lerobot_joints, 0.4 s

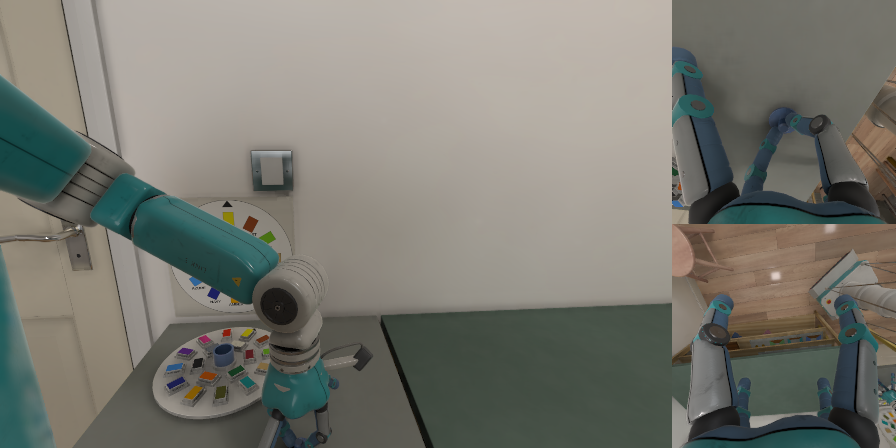R joints 48 95 -27 110 -75 104 123, 360 -454 404, 0 0 -100, 0 100 0, 126, tips 0 -73 123, 72 0 123, 0 72 123, -72 0 123. L joints 29 67 -65 115 -125 68 -12, 311 342 25, 0 0 -100, 35 -94 0, 10, tips 0 12 124, 97 0 108, 0 -11 124, -96 0 108. Torso joints 556. Base. Head 49 15. Camera 137 70 400, 64 73 -25, 75 -66 0
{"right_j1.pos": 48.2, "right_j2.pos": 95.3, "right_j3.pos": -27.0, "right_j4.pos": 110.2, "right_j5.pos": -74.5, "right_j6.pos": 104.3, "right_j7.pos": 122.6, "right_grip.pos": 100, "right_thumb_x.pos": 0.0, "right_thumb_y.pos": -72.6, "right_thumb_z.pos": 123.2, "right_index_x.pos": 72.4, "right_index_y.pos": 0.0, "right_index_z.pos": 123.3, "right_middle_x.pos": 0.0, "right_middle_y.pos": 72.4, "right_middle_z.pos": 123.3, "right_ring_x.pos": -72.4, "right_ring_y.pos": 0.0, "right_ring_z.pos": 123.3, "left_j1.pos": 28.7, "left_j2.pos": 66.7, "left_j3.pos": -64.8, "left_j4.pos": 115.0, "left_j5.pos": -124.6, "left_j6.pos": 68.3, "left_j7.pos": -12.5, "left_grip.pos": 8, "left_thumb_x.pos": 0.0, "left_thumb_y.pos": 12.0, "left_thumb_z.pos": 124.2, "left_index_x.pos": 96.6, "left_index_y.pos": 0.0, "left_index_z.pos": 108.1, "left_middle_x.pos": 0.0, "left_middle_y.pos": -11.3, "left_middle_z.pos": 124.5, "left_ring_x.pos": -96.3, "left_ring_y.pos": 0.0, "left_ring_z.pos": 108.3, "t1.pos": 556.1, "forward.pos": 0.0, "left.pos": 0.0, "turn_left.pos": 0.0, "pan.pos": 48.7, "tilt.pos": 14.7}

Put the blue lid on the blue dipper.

{"right_j1.pos": 48.2, "right_j2.pos": 95.3, "right_j3.pos": -27.0, "right_j4.pos": 110.2, "right_j5.pos": -74.5, "right_j6.pos": 104.4, "right_j7.pos": 122.7, "right_grip.pos": 100, "right_thumb_x.pos": 0.0, "right_thumb_y.pos": -72.5, "right_thumb_z.pos": 123.2, "right_index_x.pos": 72.3, "right_index_y.pos": 0.0, "right_index_z.pos": 123.3, "right_middle_x.pos": 0.0, "right_middle_y.pos": 72.3, "right_middle_z.pos": 123.3, "right_ring_x.pos": -72.3, "right_ring_y.pos": 0.0, "right_ring_z.pos": 123.3, "left_j1.pos": 29.8, "left_j2.pos": 71.7, "left_j3.pos": -62.6, "left_j4.pos": 119.6, "left_j5.pos": -120.5, "left_j6.pos": 69.7, "left_j7.pos": -12.9, "left_grip.pos": 0, "left_thumb_x.pos": 0.0, "left_thumb_y.pos": -1.9, "left_thumb_z.pos": 114.8, "left_index_x.pos": 89.5, "left_index_y.pos": 0.0, "left_index_z.pos": 113.6, "left_middle_x.pos": 0.0, "left_middle_y.pos": 8.1, "left_middle_z.pos": 111.2, "left_ring_x.pos": -90.3, "left_ring_y.pos": 0.0, "left_ring_z.pos": 113.3, "t1.pos": 556.1, "forward.pos": 0.0, "left.pos": 0.0, "turn_left.pos": 0.0, "pan.pos": 48.7, "tilt.pos": 14.7}
